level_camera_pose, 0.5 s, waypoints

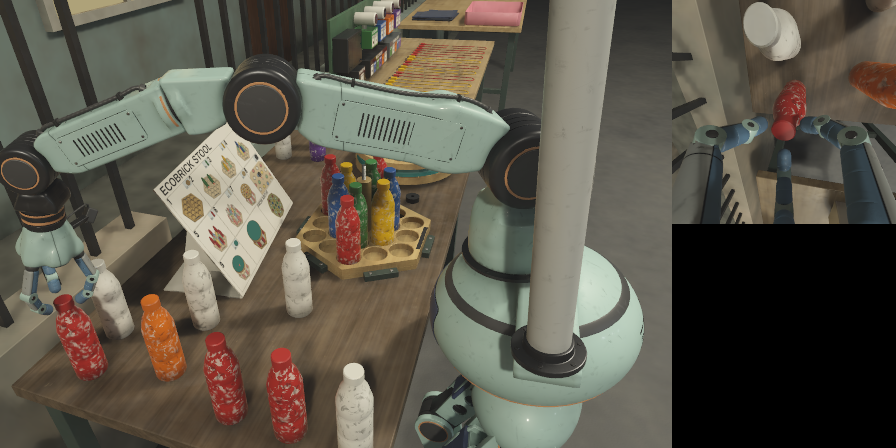R -487 536 644, -17 99 0, 65 11 -75, 43, tips 0 -30 146, 25 15 147, -25 15 146. Base. Camera 724, -2 54 84, 100 4 0
R378634411483599500565511425043t500500500i500500500m500500500 B500500500

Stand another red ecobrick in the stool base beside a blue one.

R378638411483598500565512425024t500511498i488493496m511493496
